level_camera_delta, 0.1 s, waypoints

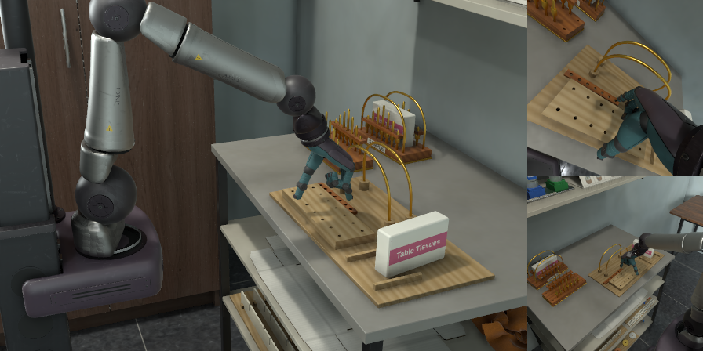R 125 608 1273, -17 98 -5, 93 18 32, 71, tips 15 -12 123, 15 105 124, 6 43 74, -10 40 66, -21 40 59. Base. Camera 668, 0 41 91, 100 0 0

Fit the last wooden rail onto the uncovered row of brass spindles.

R500511500500500498499t500500500i500500500m500500500r500500500l500500499 B500500500
